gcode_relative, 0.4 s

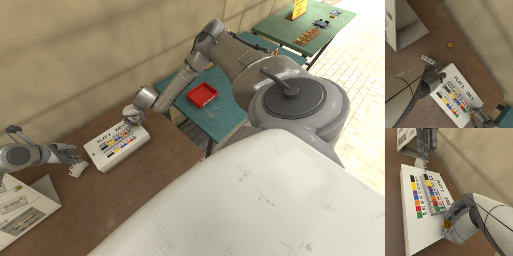R 634 -130 77, 0 0 -100, 74 67 0, 18, tips 16 34 134, 26 68 135, 7 68 135, -11 43 69. L 618 84 194, 15 -88 -45, -27 -48 84, 40, tips 30 -104 101, 29 -155 104, 5 -166 111, -19 -156 105. Base. Head -43 58. Camera 104 -47 758, 38 -36 -85, -69 -73 0

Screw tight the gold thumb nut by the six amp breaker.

T1 G91 G1 X0.0 Y0.0 Z0.0 A0.0 B0.1 C-1.5 S2.4
T1 M100 (thumb) 0.3 1.3 0.1
T1 M100 (index) -0.1 -1.7 -0.4
T1 M100 (middle) -0.8 -1.6 0.3
T1 M100 (ring) 0.0 0.1 -2.8
T2 G91 G1 X0.0 Y0.0 Z0.0 A0.0 B0.0 C0.0 S39.9
